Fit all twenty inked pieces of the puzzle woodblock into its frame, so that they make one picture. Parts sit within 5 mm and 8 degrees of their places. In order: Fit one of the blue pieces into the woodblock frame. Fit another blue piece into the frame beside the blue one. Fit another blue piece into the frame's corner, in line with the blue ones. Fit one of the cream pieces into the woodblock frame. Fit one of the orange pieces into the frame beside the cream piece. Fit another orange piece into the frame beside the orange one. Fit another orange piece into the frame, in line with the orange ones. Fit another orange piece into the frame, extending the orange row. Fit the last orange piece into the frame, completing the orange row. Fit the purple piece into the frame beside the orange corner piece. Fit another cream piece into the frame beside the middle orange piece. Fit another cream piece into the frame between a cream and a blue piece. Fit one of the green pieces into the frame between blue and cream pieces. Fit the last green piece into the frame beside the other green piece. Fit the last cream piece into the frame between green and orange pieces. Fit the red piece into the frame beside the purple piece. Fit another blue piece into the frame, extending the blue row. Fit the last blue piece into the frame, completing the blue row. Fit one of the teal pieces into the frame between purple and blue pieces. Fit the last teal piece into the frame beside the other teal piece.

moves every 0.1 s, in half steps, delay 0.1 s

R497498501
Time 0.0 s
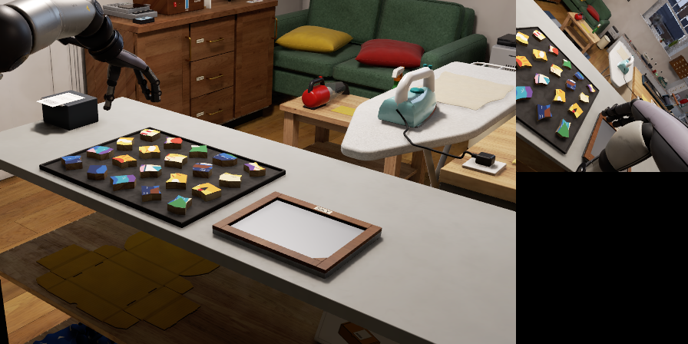C523 R439599571500600500572500569081t513490603i518589604m503590605r489590602e411550480

B503499504
B510496515
B520492530
B529488546
B538486558
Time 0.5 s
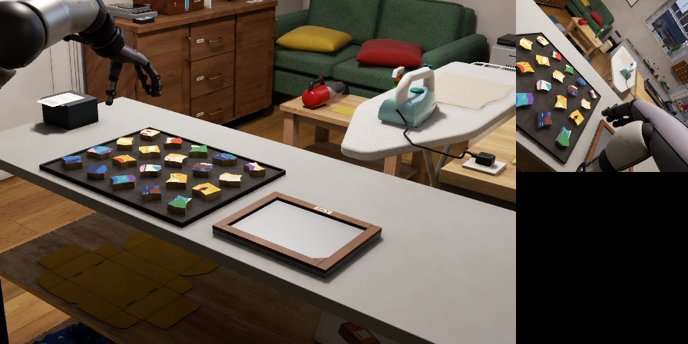C523 R439599579500600501568500573081t513490603i518589604m503590605r489590602e415550485

B544484568
B549483574
B550482576
B549483575
B546484571
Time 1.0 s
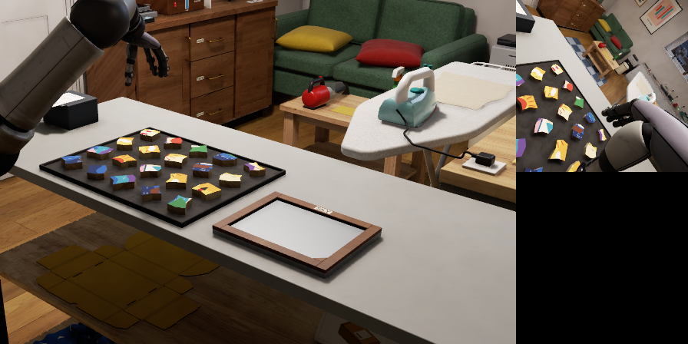C523 R439599619500600500548500588081t513490603i518589604m503590605r489590602e437550519

B541485563
B533487551
B524491538
B514495523
hold
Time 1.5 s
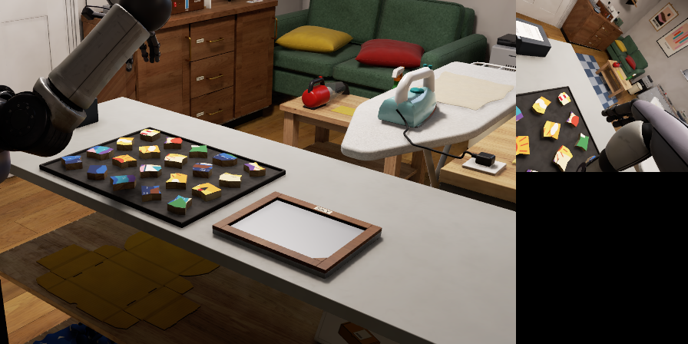C523 R431600647500600500530500595081t513490603i518589604m503590605r489590602e449550552

hold
hold
hold
hold
hold
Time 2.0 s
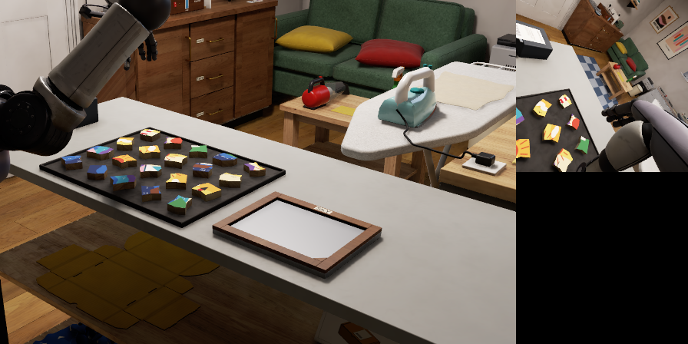C523 R430599647500600500530500595081t513490603i518589604m503590605r489590602e450550554

hold
hold
hold
Ri499500500m500489500r500496501
Ri497500500m500467492r500476499
Ri496500500m501453473r501450481
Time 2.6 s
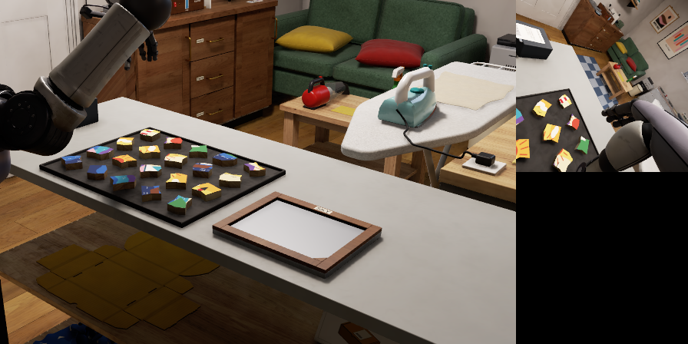C523 R430599648500600500530500595081t513490603i518589604m503587605r489589602e450550554

Ri496500500m502461461r502451459
Rm502481467r503472456
hold
Rm500499494r500499492
Rr500500497
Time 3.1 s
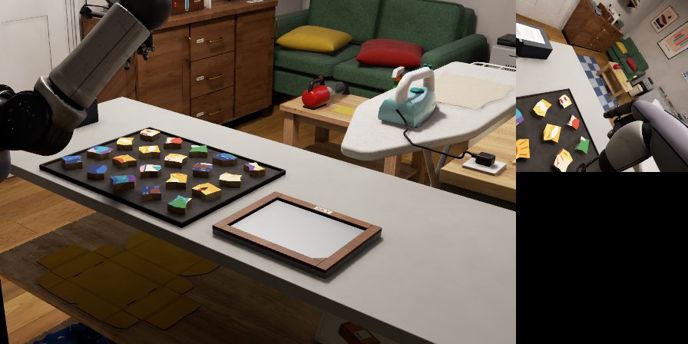C523 R430599648500600500530500595061t513489603i513589604m505537564r492533558e450550554

R498500499
R505508498497508501500e505506504
R521526496494524504500e513516510
R545548492490544508500e523530517
R569570487487566510500e532546521
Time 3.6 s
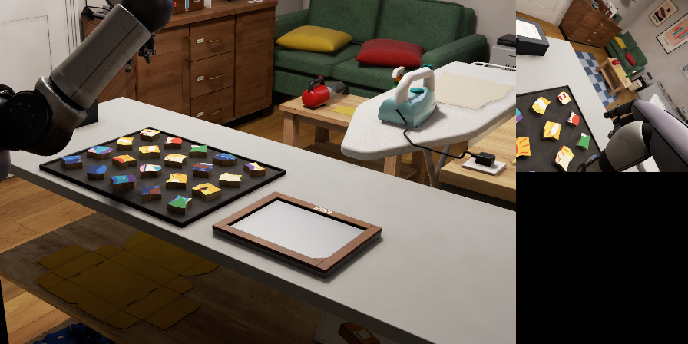C523 R432602647498600498537502593061t513489603i513589604m505536563r492533555e451551555

R590586479488584508500e540560524
R604594472490598502500e543570526
R614594466495606496500e543574521
R612586460500604489500e538572517
R600574457505594485500e533564510
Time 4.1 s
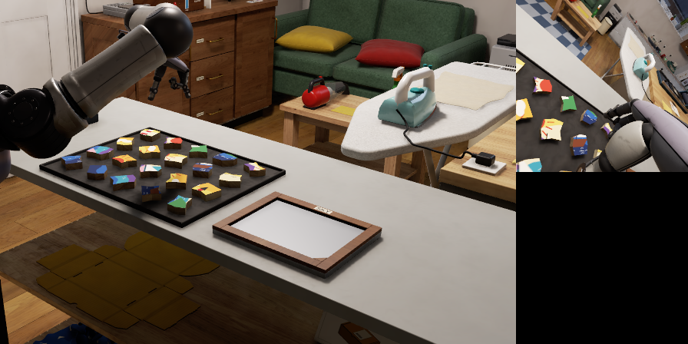C523 R453620642492600495585510552061t513489603i513589604m505536563r492533555e459563559

R582556460506578483500e524552504
R556536468506554487500e516536503
R531518481504530491500e509520500
hold
hold
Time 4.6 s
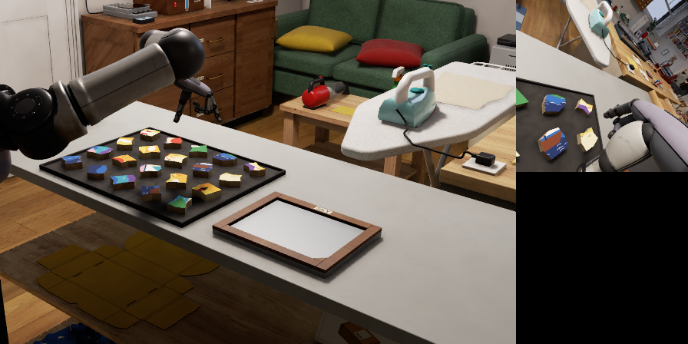C523 R467630635499600500600501509061t513489603i513589604m505536563r492533555e464573561

hold
hold
R498498499500500500500
hold
R496496498
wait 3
R497514501t500502500i500496501
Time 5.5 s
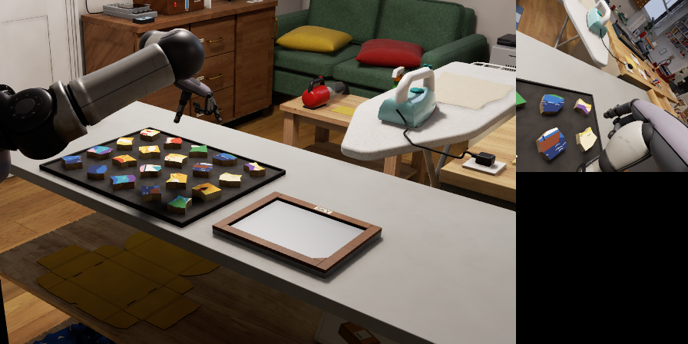C523 R467630635500600500600500509061t513489603i513589604m505536563r492533555e464573561

R497532501t500510501i500491501
R502556505t500509501
R507572510t500507501i500494501
R509580515t500508501i500492501m500500499
R511580516t500501500i500498500m500500499e498534528
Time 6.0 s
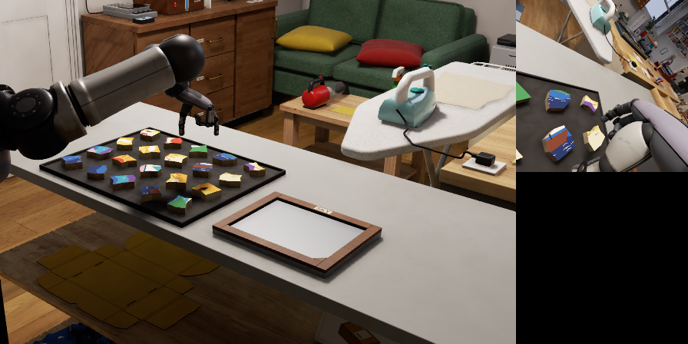C523 R468639636500600500600500508046t513499605i513579605m505536563r492533555e464576563

R506570511t500505500i500494500e498532523
R504560506t500498500i500503500m500500501e500532520
R501546503i500503500
R499534502
R497520501
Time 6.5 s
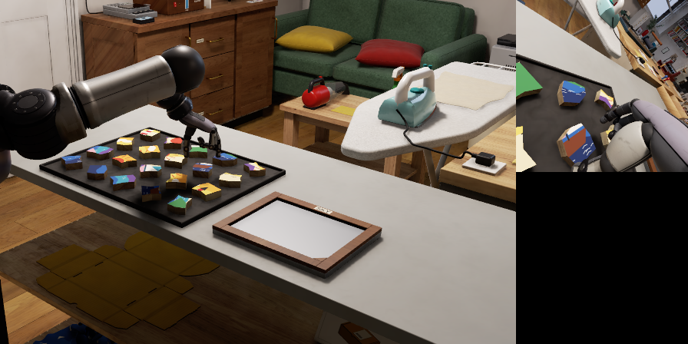C523 R470653638500600500600500509044t513501605i513577606m505536563r492533555e464582567

hold
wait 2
R499500497
R499504497
R498508499
R498510499
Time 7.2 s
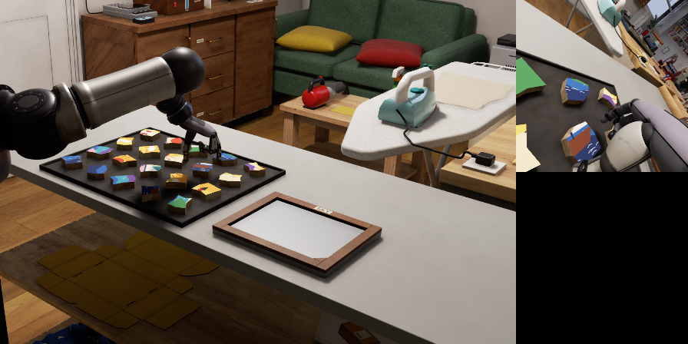C523 R470656638500600500600500509045t513500605i513578606m505536563r492533555e464583568

R500512500
R500512500
R498514499
R498512499
R498512499
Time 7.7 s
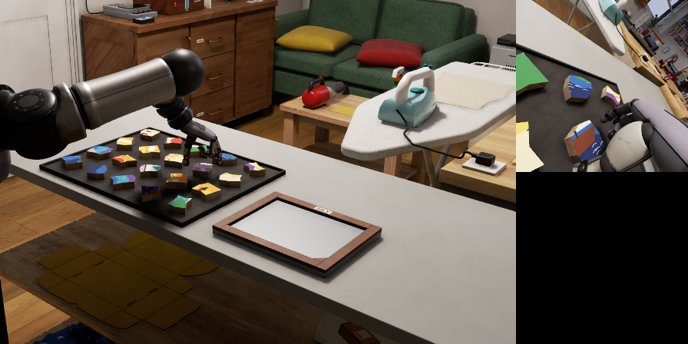C523 R470659639500600500600500509045t513500605i513578606m505536563r492533555e463584569

R498512499
R498512499
R498510499
R498506499
R498504499
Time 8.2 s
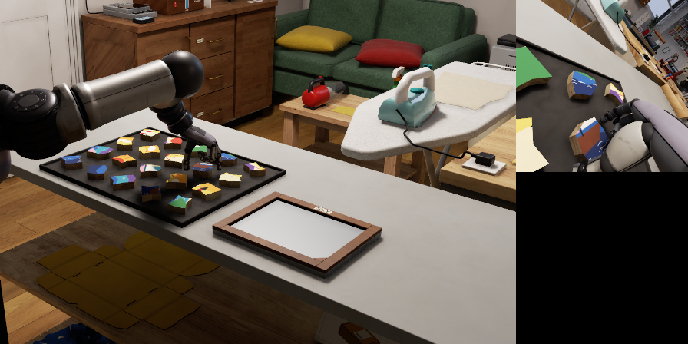C523 R470662638500600500600500509045t513500605i513578606m505536563r492533555e463585570

R498504499
hold
R496504498
hold
R496504498
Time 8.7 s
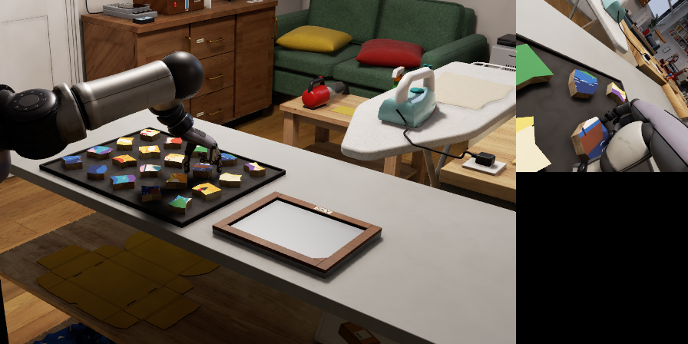C523 R470663638500600500600500509045t513500605i513578606m505536563r492533555e463586570

R498502499
R498504499
hold
R498504499
R498504499498500499500t500503500i500496500m500500499
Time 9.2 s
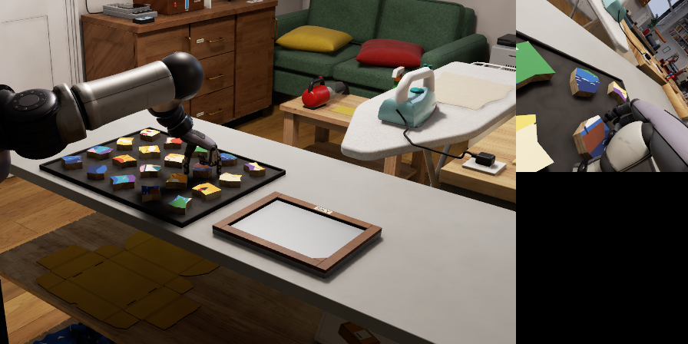C523 R470664638500600500600500509045t513500605i513578606m505536563r492533555e463586570

R498498499500500500500t500509501i500490501m500500498r500501498
Rt501515500i501485500m500500497r500500497
Rt500514500i501486500
Rt500510499m500500497r500500498
Rt500513498i501487498r500500498
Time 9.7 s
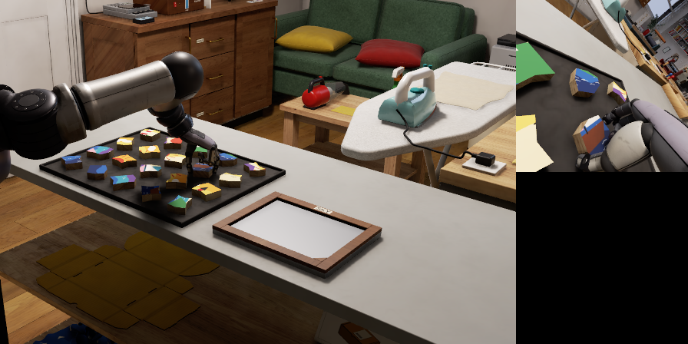C523 R470663638500600500600500509029t513510605i513567606m505536560r492534553e463586570

Ri501486498m500500497r500500498
Rr500500498
R498496499498500499500t501502499i500496499m500500497r500500498
R498488499t500499500i499500500m500501498r500501499
R498486499m500500501r500501501
Rm500500504r500500503
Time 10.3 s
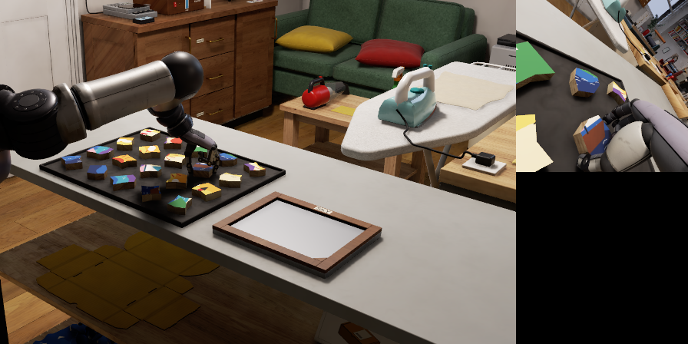C523 R470663638500600500600500509029t513510604i513567605m505537555r492534549e463586570

Rm500500505r500500504
hold
R498496499m500500502r500500502
hold
Rt501504500i501496500
Rt501508499i501491499m500500499r500500499
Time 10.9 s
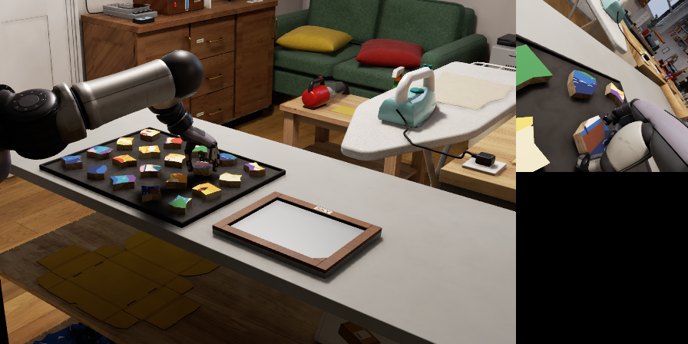C523 R470662638500600500600500509030t513510605i512568606m505537561r492534554e463585570

R497498501t501513498i502487498m500500497r500500498
Ri501488498
Rt500513498i501488498m500500497r500500498
Rm500500497r500500498
Rr500500498
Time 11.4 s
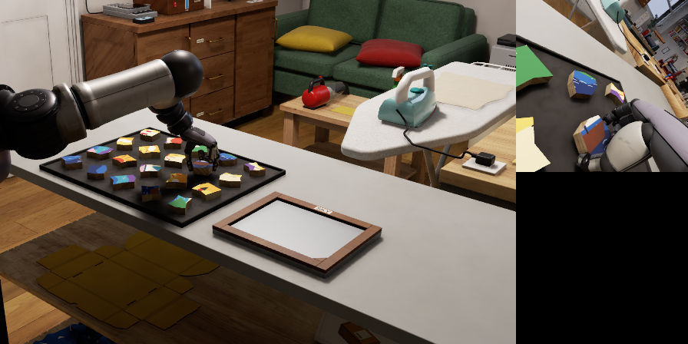C523 R470662638500600500600500509028t513511604i513566605m505537558r492534552e463585570

hold
Rt501512499m500500498r500500498
hold
hold
Rm500501499r500501498
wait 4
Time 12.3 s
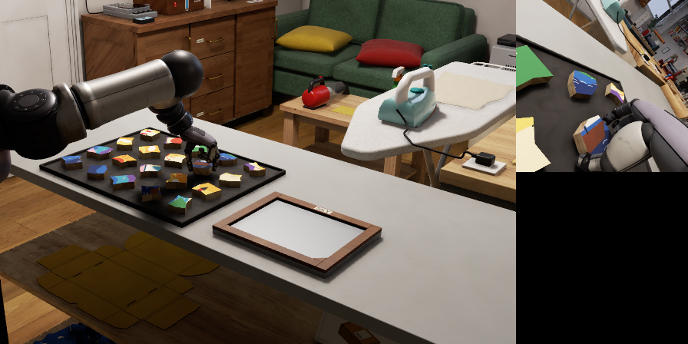C523 R470662638500600500600500509028t513511605i513566605m505538553r492535547e463585570

R498494499
R498478499
R501460492500502500500
R510444474500504500500
R524440447500506500500
R543446414500510500500
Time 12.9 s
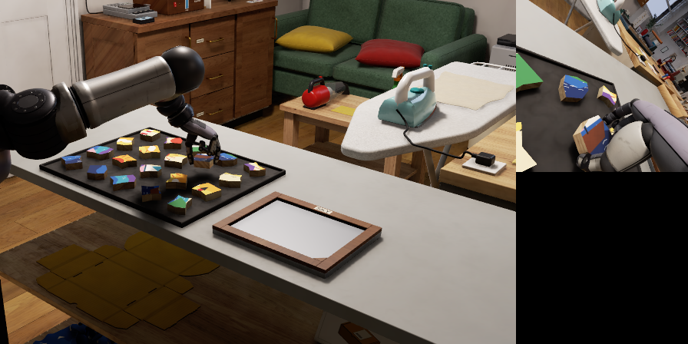C523 R471655636500600500600500507028t513511605i513566605m505538553r492535547e464582568

R558456386500514500500e547508381
R569468366500518500500
R573476357500522500500
R574484354500524500500
R573490353498524499500
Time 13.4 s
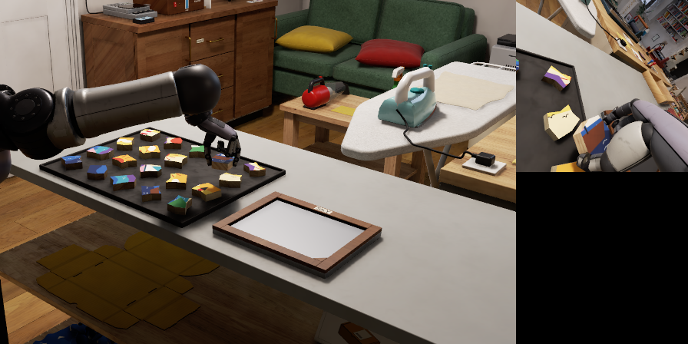C523 R484647611500600500600500496028t513511605i513566605m505538553r492535547e472584543

R573494353498524499500
R572498355498524499500
R569502360498524499500e459628385
R567506366498522499500
R563510375498520499500e450568416
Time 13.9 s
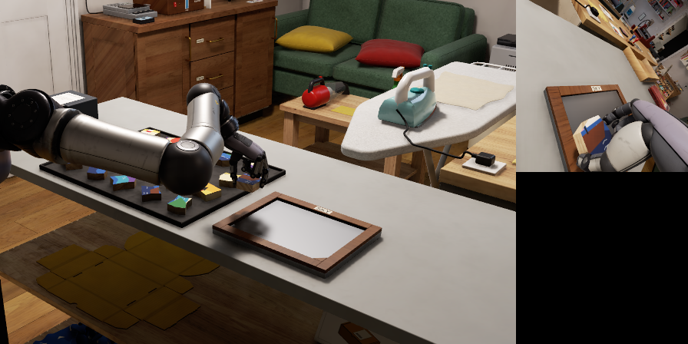C523 R499647581500600501598500479028t513511605i513566605m505538553r492535547e470609512

R560510386498518499500e455540429
R552512403498514499500e462512437
R544514417498510499500e467508450
R535518432499508497500e472506459
R526520446e475512469
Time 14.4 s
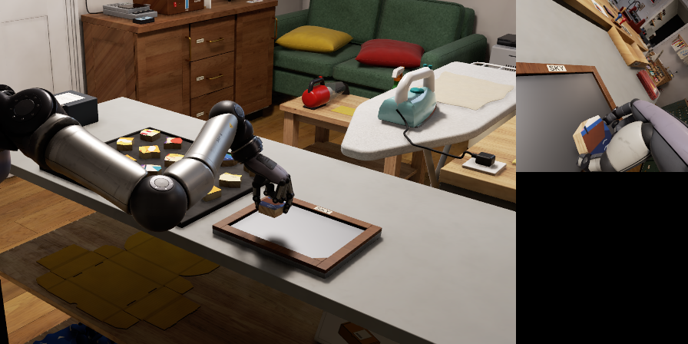C523 R511650559499600500595501469028t513511605i513566605m505538553r492535547e461618497

R517524466498504499500
R510522483
R503516493
hold
hold
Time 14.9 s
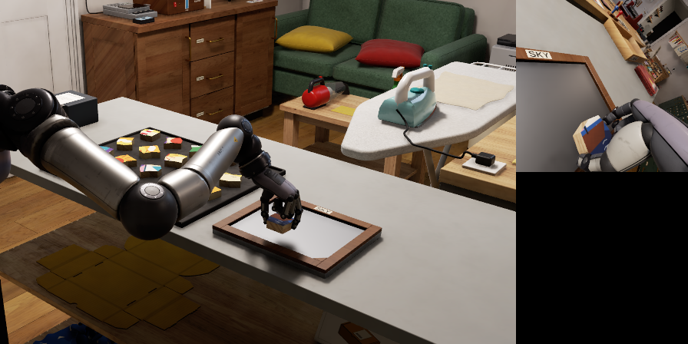C523 R514654553500600500594500466028t513511605i513566605m505538553r492535547e458620493

hold
hold
hold
R498498504
hold
hold
R498498504
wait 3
R499500502501500498500
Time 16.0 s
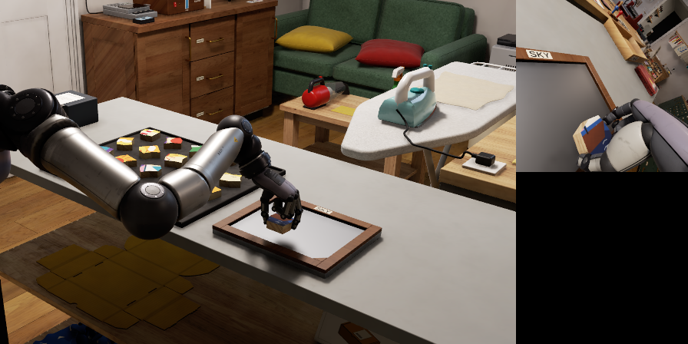C523 R514654553500600500594500466028t513511605i513566605m505538553r492535547e458620493

hold
R500502500503500497500
R500506500
R500510500
R499512502
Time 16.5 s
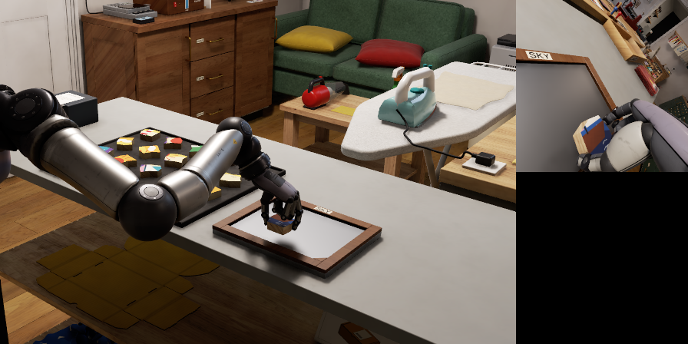C523 R514655553501600501594499466028t513511605i513566605m505538553r492535547e457620493

R499512502
R497512501
R498512499
R498512499
R499512502
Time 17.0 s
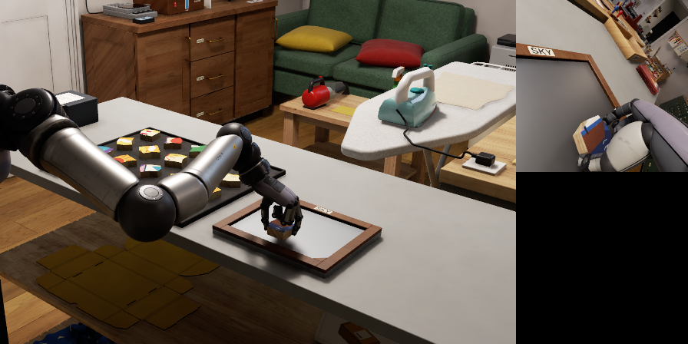C523 R514658553501600501594499466028t513511605i513566605m505538553r492535547e457620493

R499512502
R497512501
R496510498
R496510498
R496508498
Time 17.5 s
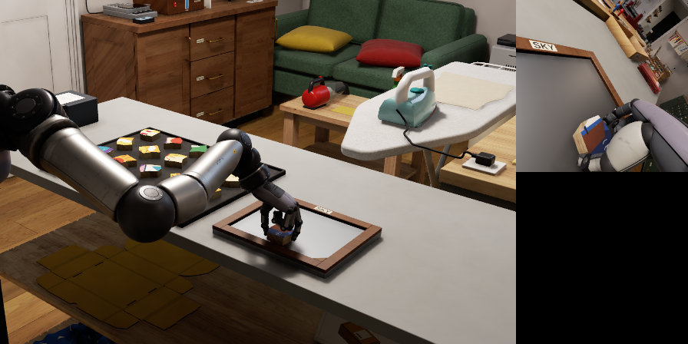C523 R514661553501600501594499466028t513511605i513566605m505538553r492535547e457621492

hold
R497502501
R497500501
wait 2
Rt501508499i501492499r500501500
Rt500502500i500498500r500501500
Rt500499500i500501500r500499500
Rt500498500i500502500r500499500
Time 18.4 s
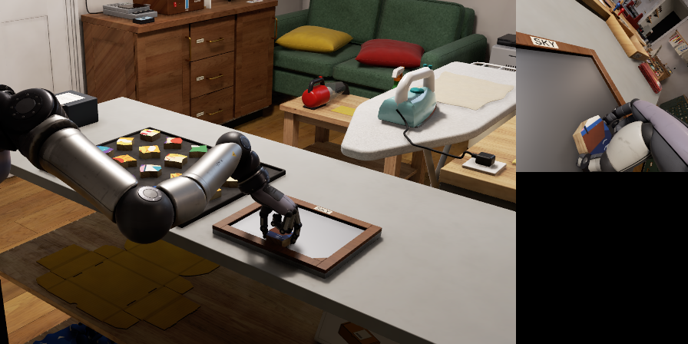C523 R514662553501600501594499466029t513511604i513566605m505538553r492536547e456621492

Rt500496500i500503500
Rt500495500i500505500m500500501r500500501
Rt500490500i500511500m500499504r500499504
Rt500492500i500509500m500499506r500500505
Rt500495500m500499506r500499505
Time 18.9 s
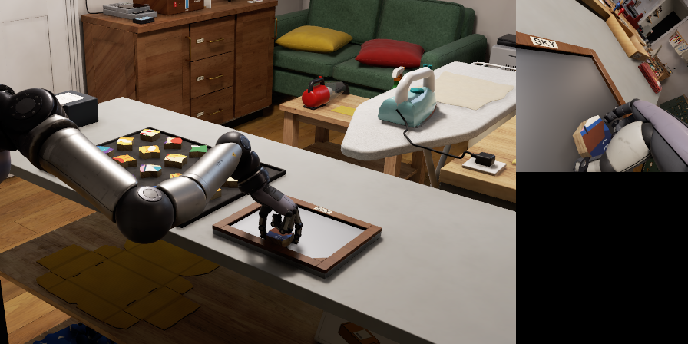C523 R514662553501600501594499466039t513504605i513574606m505537555r492535548e456621492

Rm500500505r500499504
R499494502r500499503
R497480503
R490464513500496500500m500500501
R475456537500488500500
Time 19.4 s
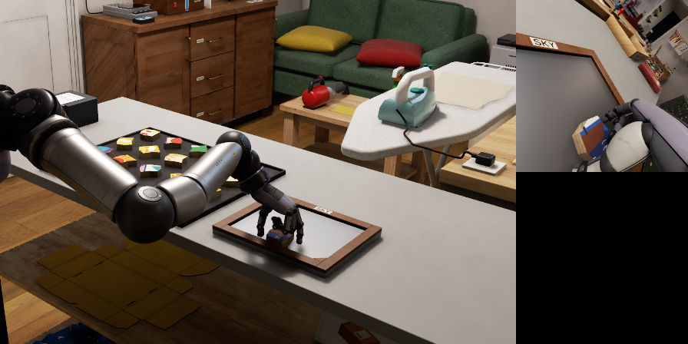C523 R514661553501600501594499466046t513499605i513579605m505537562r492533555e456621492

R455458565498478499500
R431464596498464499500r500500501
R414470615498454499500
R400476626499444502500
R394480628499436502500
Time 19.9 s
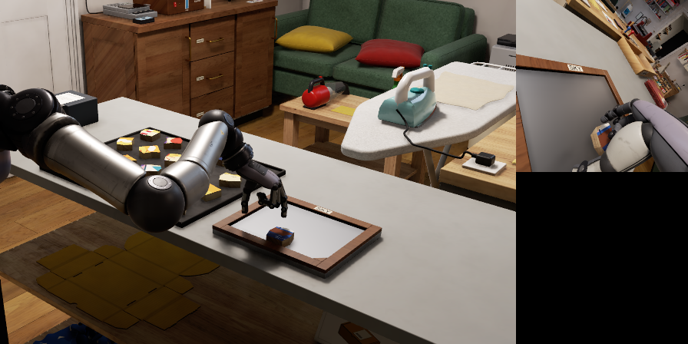C523 R504653567502600501599499484046t513499605i513579605m505537562r492533556e461617497

R386486627499430502500
R383488625500424500500
R376490620502420501500
R373492616502418501500
R369494612499414502500
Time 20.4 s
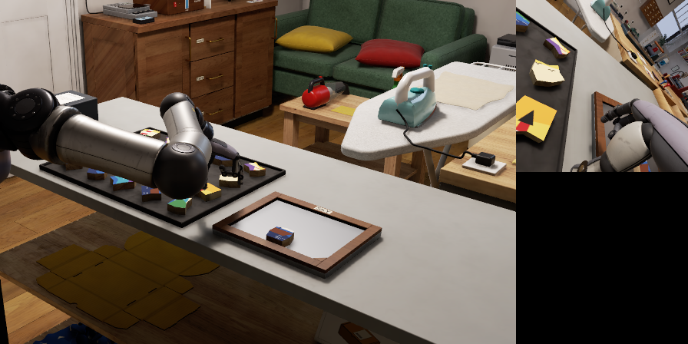C523 R481650593501600500594499534046t513499605i513579605m505537562r492533556e470608510

R366494609499414502500
R362496603499412502500
R359498599502412501500
R355500593502412501500
R353502590500414500500
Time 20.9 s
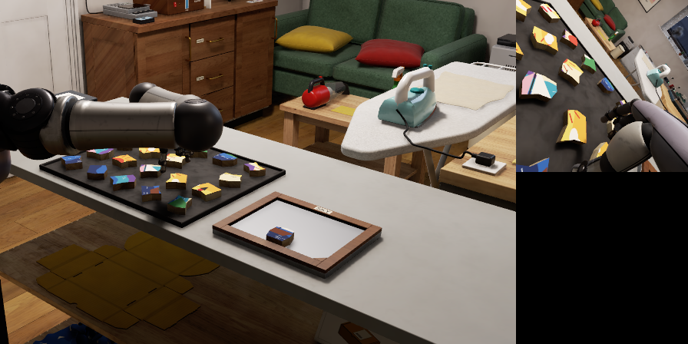C523 R453649616501600500556500583046t513499605i513579605m505537562r492533556e474594529

R348502585500418500500
R348504581500422500500
R349506573501428503500
R355508564501434503500
R364508555501442503500
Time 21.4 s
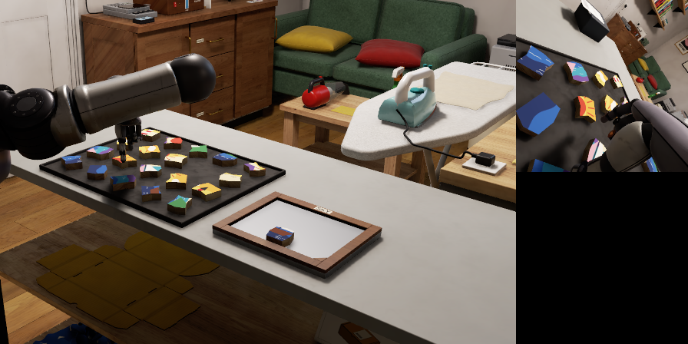C523 R422650633501600499501501600046t513499605i513579605m505537562r492533556e469581556

R376510547502452501500
R391510539502462501500e446500581
R405512532502470501500e452508568
R420514523502476501500
R435516517502482501500
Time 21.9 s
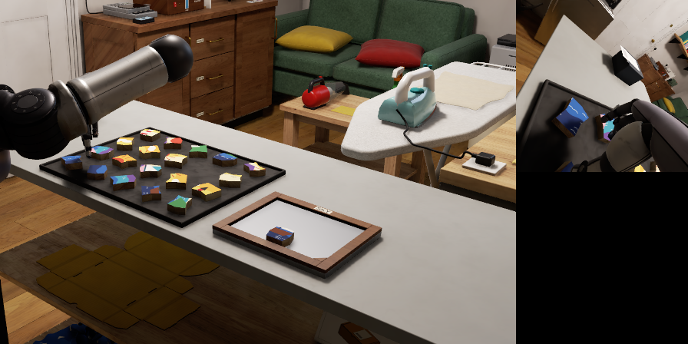C523 R397653643501600500466500594046t513499605i513579605m505537562r492533556e457579576

R456520511500488500500
R473520507500492500500
R488514503
hold
hold
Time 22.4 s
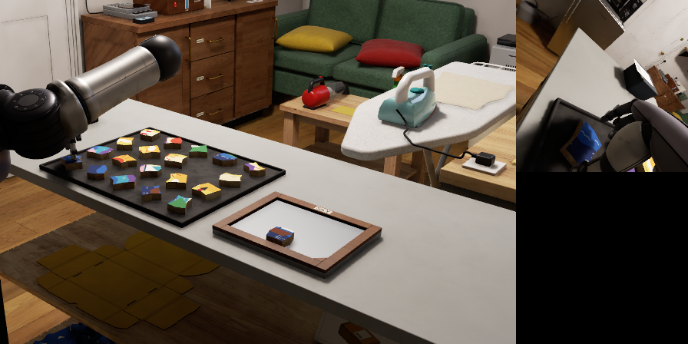C523 R388657646500600500458500591046t513499605i513579605m505537562r492533556e451581583

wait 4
R499500497
hold
hold
hold
R497508497t500501500i500499500
R497518497t500504500i500496500
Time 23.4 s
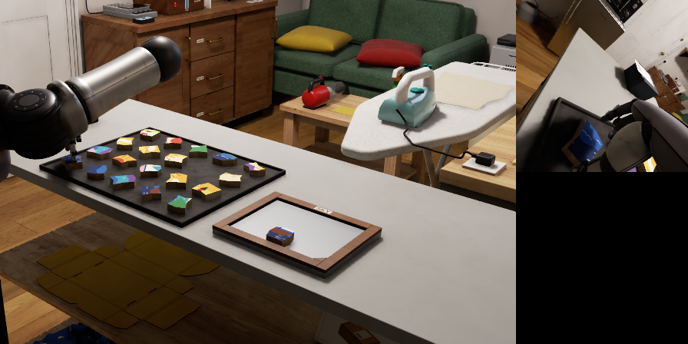C523 R388657646500600500458500591046t513499605i513579605m505537562r492533556e452581583

R497526497i500496500
R496524498t500504500i500496500
R498516499t500504500i500496500
Ri500496500
Rt500503500i500496500
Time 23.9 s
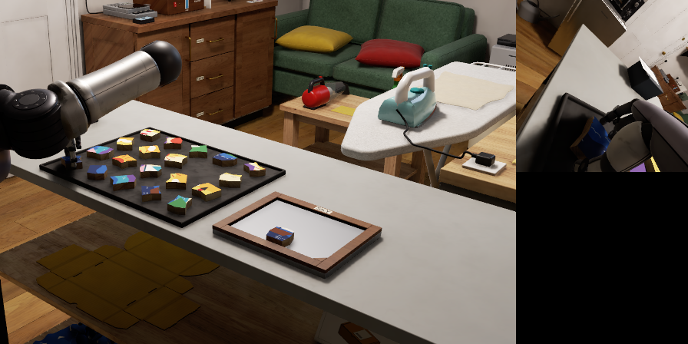C523 R388662645500600500458500591038t513505605i513573605m505537562r492533556e451584584

Rt500503500i500495500
Rt500503500i500495500
Rt500503500i500495500
Rt500504500i500495500
Rt500502500i500498500
Rt500506499i500494499m500500498r500501498
R498496499t500511499i501489498m500500497r500500497
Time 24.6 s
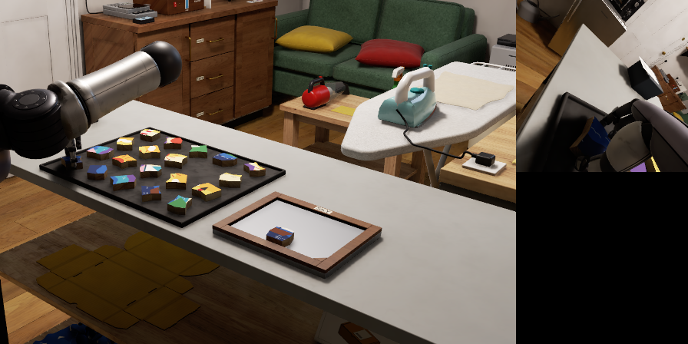C523 R388662645500600500458500591031t513508605i512567606m505537562r492533556e451584584

R498482499
R502466496t501513499i502488498m500500497r500500498
R519450487500502500500r500500498
R544446471500506500500m500500497r500500498
R580452453500512500500r500500498e561480418
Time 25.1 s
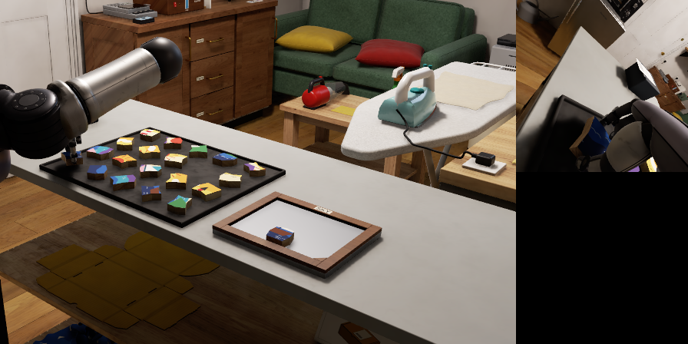C523 R389658645500600500458500591030t513509604i513565605m505537558r492534552e452581582

R607462436500516500500e578494390
R628472426500520500500i500488499m500500498r500500498e581508368
R635476418500524500500e576520350
R637482414498528499500e566538337
R639486411498530499500t501513499i501488498m500501498r500501498
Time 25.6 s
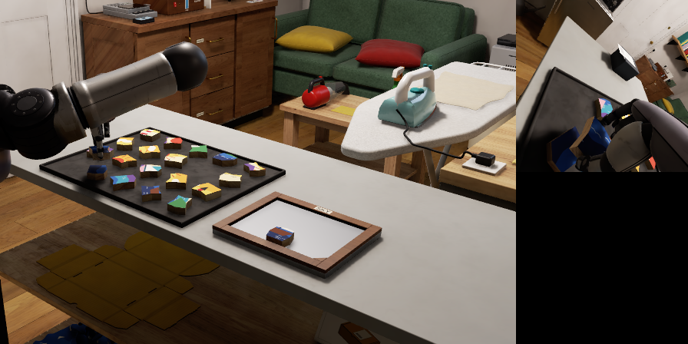C523 R411650632500600501469499595030t513509604i513565606m505537555r492534549e467580559

R637488410498532499500
R635490409498532499500
R634494407498534499500
R634496407498534499500r499501500
R635498405498536499500e445632364
